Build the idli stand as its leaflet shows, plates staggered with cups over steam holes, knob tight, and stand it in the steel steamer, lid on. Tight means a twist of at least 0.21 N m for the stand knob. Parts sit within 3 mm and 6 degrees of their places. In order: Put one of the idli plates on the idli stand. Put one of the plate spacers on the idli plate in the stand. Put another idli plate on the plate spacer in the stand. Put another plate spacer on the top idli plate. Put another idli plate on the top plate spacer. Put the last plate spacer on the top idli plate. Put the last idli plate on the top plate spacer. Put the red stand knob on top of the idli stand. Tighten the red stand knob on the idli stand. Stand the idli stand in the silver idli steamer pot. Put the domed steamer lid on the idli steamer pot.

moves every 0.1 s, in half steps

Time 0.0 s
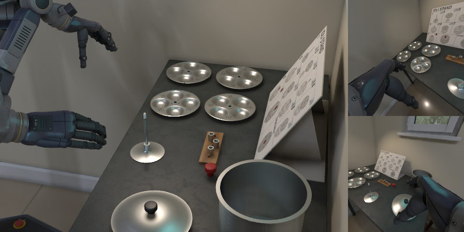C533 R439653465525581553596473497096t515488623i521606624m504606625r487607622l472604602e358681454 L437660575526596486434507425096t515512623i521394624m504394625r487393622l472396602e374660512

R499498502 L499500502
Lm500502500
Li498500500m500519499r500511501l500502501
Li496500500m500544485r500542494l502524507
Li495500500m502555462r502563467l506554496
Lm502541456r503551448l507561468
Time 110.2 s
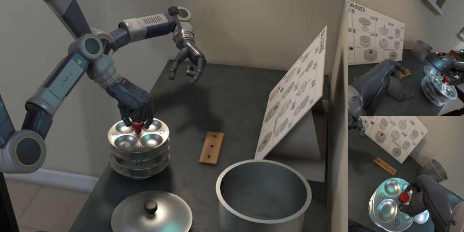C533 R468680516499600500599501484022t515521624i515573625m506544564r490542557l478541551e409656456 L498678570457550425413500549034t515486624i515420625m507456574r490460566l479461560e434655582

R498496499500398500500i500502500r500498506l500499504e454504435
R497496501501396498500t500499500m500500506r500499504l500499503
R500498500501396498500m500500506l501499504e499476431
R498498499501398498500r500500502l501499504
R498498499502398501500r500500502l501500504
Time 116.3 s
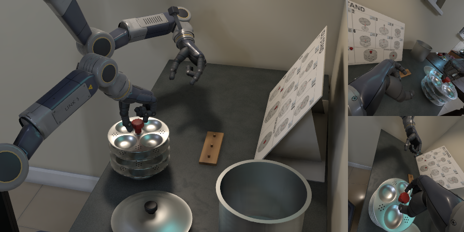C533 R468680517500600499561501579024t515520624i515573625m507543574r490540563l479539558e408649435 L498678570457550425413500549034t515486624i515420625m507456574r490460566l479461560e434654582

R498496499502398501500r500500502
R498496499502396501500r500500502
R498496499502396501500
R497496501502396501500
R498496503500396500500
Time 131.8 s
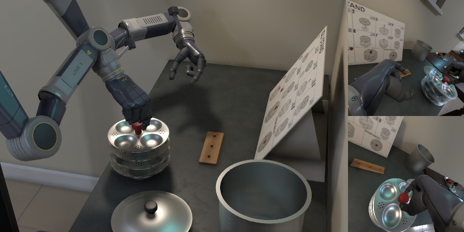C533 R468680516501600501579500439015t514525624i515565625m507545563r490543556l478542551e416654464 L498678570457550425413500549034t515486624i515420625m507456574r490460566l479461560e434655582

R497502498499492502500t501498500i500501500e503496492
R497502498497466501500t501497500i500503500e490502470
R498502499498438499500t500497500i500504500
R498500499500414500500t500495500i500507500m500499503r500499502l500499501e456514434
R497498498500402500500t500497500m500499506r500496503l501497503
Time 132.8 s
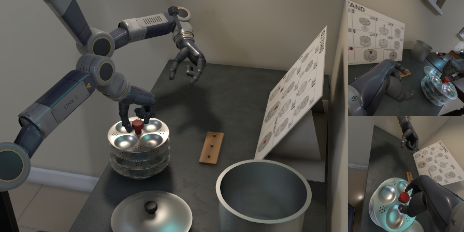C533 R468681516500600499569501573024t515519624i515574625m507543573r490540564l479540557e408649435 L498678570457550425413500549034t515486624i515420625m507456574r490460566l479461560e434655582

R498498499502398501500r500500502l500500502
R498498499502398501500r500500501l500500501
R500496500502398501500 L493500493
R499494502502396501500 L487504480
R496496502502396501500l501500501 L478510464
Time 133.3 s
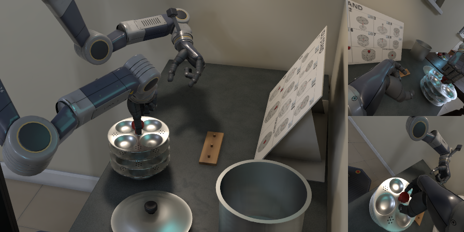C533 R468681516500600499479501598024t515519624i515574625m507543574r490540566l478539559e425634432 L497679567457550425413500550034t515486624i515420625m507456574r490460566l479461560e432656581

R497496501502396501500e574454559 L471512453
R496496500500396500500 L464514444
R498496499501398498500 L464514441
R497498501500398500500e554454591 L465516443
R496498500500398500500 L466516441
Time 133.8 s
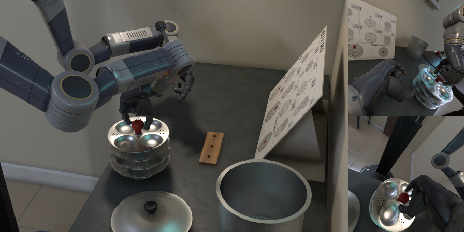C533 R467680516500600500408500538024t515519624i515574625m507543574r490540566l479539560e443622451 L488683552457550425413500550034t515486624i515420625m507456574r490460566l479461560e420661573

R497500498500398500500 L470514450
R499500497498398499500e525462584 L477510462
R498498499498410499500t500505500i500495500 L484504476
R498498499500432500500
R497500498500460500500t500505500i500495500
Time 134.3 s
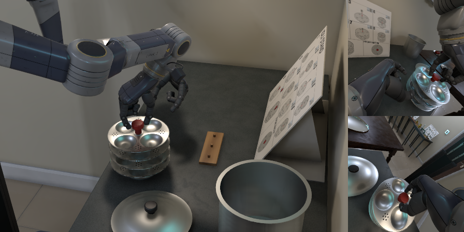C533 R467680516500600500408500461018t515524624i515570625m507543574r490540566l479539560e448614470 L484685545457550425413500550034t515486624i515420625m507456574r490460566l479461560e412663571

R498500496500484500500t500504500i500495500
R499500497500496500500t500501500i500495500
Rt500499500i500494500
Rt501504499i501496499
R496500500501514498500t502512498i502489497m500501498r500500498l500500498 L496500495
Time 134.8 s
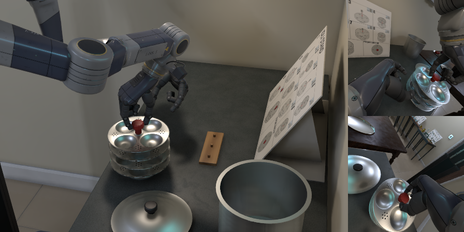C533 R467680516500600500409500459015t515525624i515567626m507543574r490540566l479539560e449614471 L484685545457550425413500549034t515486624i515420625m507456574r490460566l479461560e412663571

R498502499501536498500t502519495i503482494m500500497r500500497 L493498489
R498502499500562500500t502521494i503479493m500500497l500500497e494514465 L487496480
R497502498500586500500t502521494i503478493m500500497r500500497 L484496473
R497502498500600500500m500500497r500500497l501500498e481530422 L482498469
R497504498500604500500t503521494m500500497r500500497l501501498 L482496469498500499500
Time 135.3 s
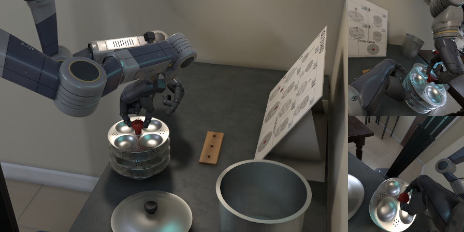C533 R467681516500600500404500529013t514526624i516566625m507544569r490540561l479540556e446619459 L480685539457550425413500550034t515486624i515420625m507456574r490460566l479461560e408664570

R498504499501606498500m500500497r500500497l501501498 L483498470
R498504499501606498500i503479493m500500497l500500498e445544408 L484500473
R497504498502606501500m500500497r500501497l500500498 L486502477
R498504496502604501500 L489504484
R499504497500604500500t505521494m500501498l500501498e428542435 L492506490
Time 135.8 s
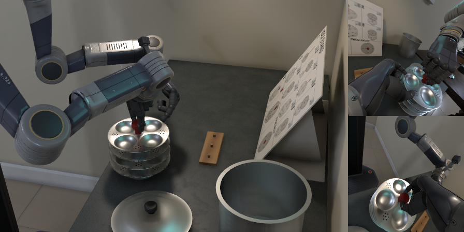C533 R467681516500600500471500596013t513527624i516566625m507544565r491541558l479540553e431631436 L477685533457550424413500549034t515486624i515420625m507456574r490460566l479461560e402664570

R498504499498606499500 L494506494
R497504498501592498500m500501498r499501499 L498506496
R497504498501568498500 L498506499
R498504499500542500500e477516492
R498504499500520500500t506521494r500501499l500501499 Lt498500500i499500500
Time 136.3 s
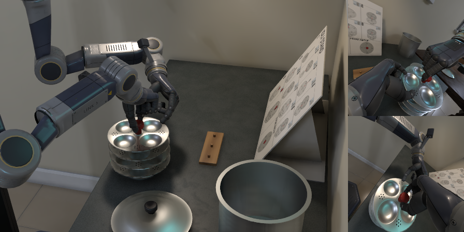C533 R467681516500600501534499594014t512526624i516566625m507545563r490542557l478541552e417639428 L477686533457550424413501550034t517486625i516420625m507456574r490460566l479461560e402664570

hold
Lt497500500
hold
R498504499498510499500t509528490i504472489r500501500
R497504498498528499500t509530489i504471488
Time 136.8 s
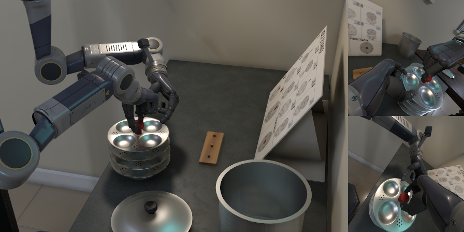C533 R468681516500600501540499591014t515527624i515566625m507545563r490543556l478542551e416639428 L477686532457549424413501550033t516486625i515420625m507456574r490460566l479461560e402664570

R497504498497552501500t509531489 Lt497501499i499501500
R497506498499574502500t506530489 L498504499
R496504500500588500500 Lt496501499
R496504500498594499500 Lt496501500
R497504501498594499500
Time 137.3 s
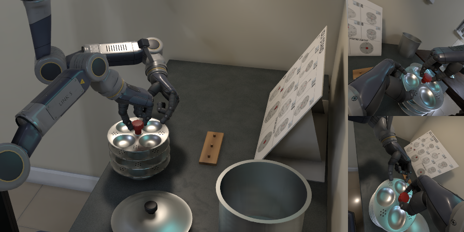C533 R468681516500600501591500541013t513527624i515566625m507545563r490543556l478542551e407651438 L477686532457549424413501550033t516486624i515420625m507456574r490460566l479461560e402664570

R498504499500594500500e502528572 Li498501500
R499504497499588502500
R498504499497574501500 Lt496501500
R498504499498564499500 Li499500500
R498504499498562499500 Lt495501500
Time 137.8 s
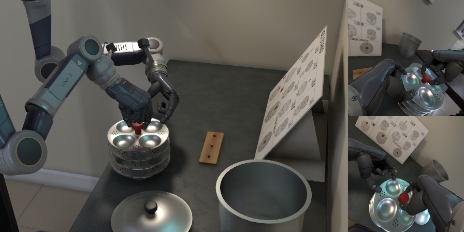C533 R468681516500600501597500477014t514527624i515566625m507545563r490543556l478542551e410655454 L477686532457549424413501549033t516486624i515420625m507456574r490460566l479461560e402664570

R498504499497562501500e535488549
R498504499497562501500
R497504498499556502500
R495504497499546502500t513531488 Lt495503501
R497502498500532500500e505498534
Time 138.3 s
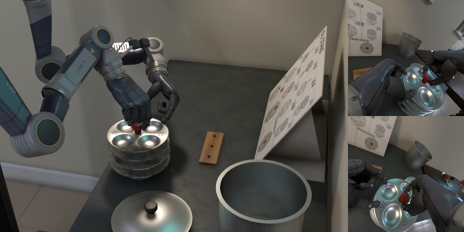C533 R468681516500600501572500430012t506527623i516565625m507545563r490543556l478542551e418653466 L477686533457549424413501550031t516484625i515420626m507456574r490460566l479461560e402664570

R496502500500522500500t518531488e482512536 Lt495505500
R495502497499510502500e470516528
R495502497497496501500t521531488
R497502498497490501500 Lt495506500
Rt521532488i503473489 Lt494507500i500500499
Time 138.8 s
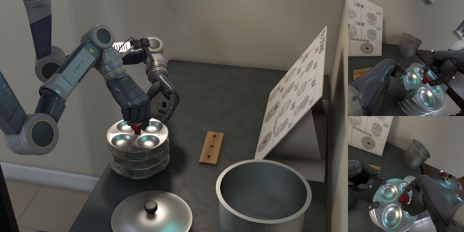C533 R468681516500600500571500430013t507527623i517564625m507545563r490543556l478542551e413655470 L477686533457549424413501549031t515484625i514420625m507456574r490460566l479461560e402664570

R497504498500500500500
Rt520533487i501472488 Lt494507499
Rt518532487i497470485 Lt494506499i500500501
R500500500500500500500
Rt519532487i500471487 Li500500501
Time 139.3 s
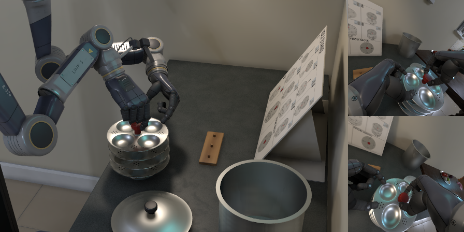C533 R467681516500600500571500430014t518526624i515564625m507545563r490543556l478542551e413655470 L477686532457549424413501549033t515486624i515421626m507456574r490460566l479461560e402664570

Ri504474490 Lt494506499
Rt508532487i504475490 Lt494506500
Li500499500
Rt504532488i504474490 L496506500t494505500
hold
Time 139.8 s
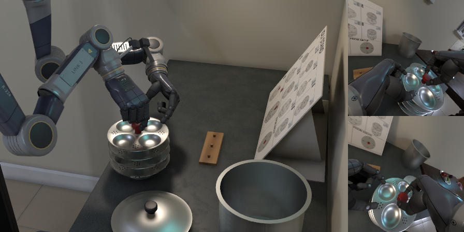C533 R467681516500600500571500430013t523526624i515565625m507545563r490543556l478542551e413655470 L477686532457549424413500549034t515488624i515420626m507456574r490460566l479461560e402664570

R498500499500500500500t503531488 Lt494504500
Li500499499
R500500500t502531488i505473489
Li499499499
R498500499t501531488 Lt493503499i499499500
hold
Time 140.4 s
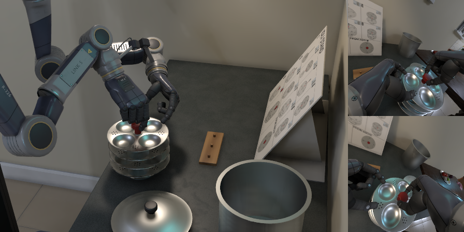C533 R467681516500600500571500430013t522527624i515565625m507545563r490543556l478542551e412655470 L477686532457549424413500549035t516488625i515420625m507456574r490460566l479461560e402664570

Lt492503499
Rt500531489
hold
Rt499516496i502485496
Rt501500500i500499500
Rt500499500i500501500 Lt492503500
Rt500498500i500503500
Rt500497499i500503499 Lt491502500i499500501
Rt498493500i500507500m500499503r500499502l500499501 Lt491502499
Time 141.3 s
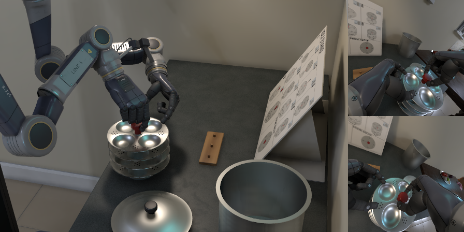C533 R467681516500600500571500430019t522523624i515569625m507545563r490543556l478542551e412655470 L477686532457549424413500549034t516487625i515420626m507456574r490460566l479461560e402664570

Rt496495500m500499507r500500504l501497503
Rt495497500m499499508r500499504l500499504
Rt495500500m499500506l500499503 Lt491502499
Rm500500505r500497504l500501504
Rm500500502r500498504l501499504 Li499500499
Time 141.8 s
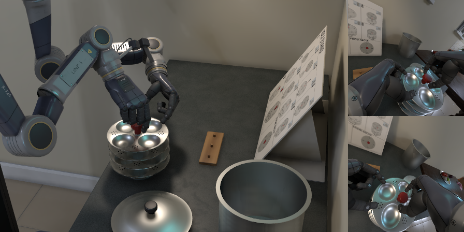C533 R467681516500600500571500430025t516519624i515574626m506543572r490541561l478540555e412655470 L477686532457549424413501549034t515487624i515420626m507456574r490460566l479461560e402664570

Rm500500502r500499505l501499504
Rr500500502
Rr500500502 Lt491501499
Rm500500501
Li499501500
R499498502
R501498503500502500500
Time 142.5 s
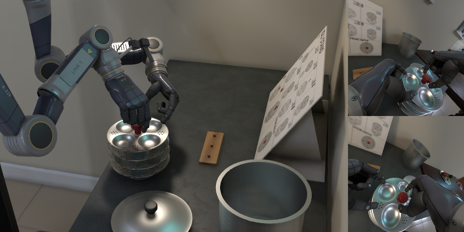C533 R467681516500600500571500430025t515519624i515575626m506543574r490540566l479539559e412655470 L477686532457549424413500549035t515487624i515419625m507456574r490460566l479461560e402664570

hold
Lt491500499
R498500499 Li500501500
Lt491500500
R498500499500496500500
R502502501500478500500 Lt491500500
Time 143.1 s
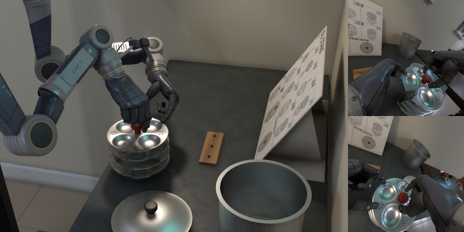C533 R467681516500600500573500432025t515519624i515575626m506543574r490540566l479539559e413655470 L477686532457549424413500549034t515487625i515420625m507456574r490460566l479461560e402664570

R503504502498456499500
R503502502498432499500
R499502502500414500500
R497500501502406501500e436520452
R497498501500406500500 Lt491500498
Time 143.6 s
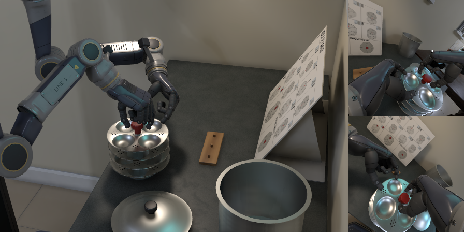C533 R468681516499600499600501497025t515519624i515575626m506543574r490540566l479539559e401660459 L477686532457549424413500549034t515487625i515420625m507456574r490460566l479461560e402664570

R499498502500406500500
R498500503500404500500
R499500502501404498500
R500500500503410499500t499504500i500495500e527482458
R500498500502428501500t499505500i500494500
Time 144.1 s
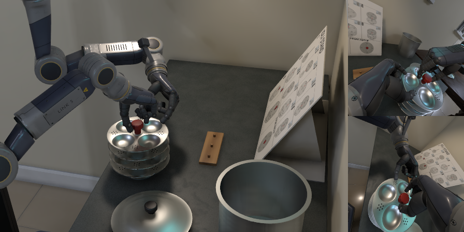C533 R468681517501600499572500569024t515520624i515574626m506543574r490540566l479539559e397659451 L477686532457549424413500549034t515487624i515420625m507456574r490460566l479461560e402664570

R500498500502450501500t500505500i500494500 Lt491499500
R497500501500474500500t500499500i500494500
R498500499500490500500t500499500i500494500
Ri500494500
Ri501494500
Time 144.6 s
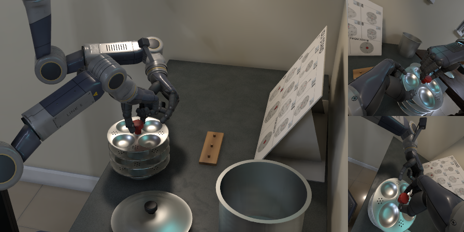C533 R468681517501600500553500585018t515521625i515565626m506543574r490540566l479539559e401657447 L477686532457549424413500549033t515486624i515420625m507456574r490460566l479461560e402664570

R500500500499504502500t500510498i501491497m500500499r500500499
R498500499500516500500t501519496i503483494m500500497r500500497l500500498
R498500499500530500500t502526493i504477490
R498500499500540500500m500500497r500500497l501500497 Lt492500499
R498500499500544500500t504525493i503476491m500500497r500500497
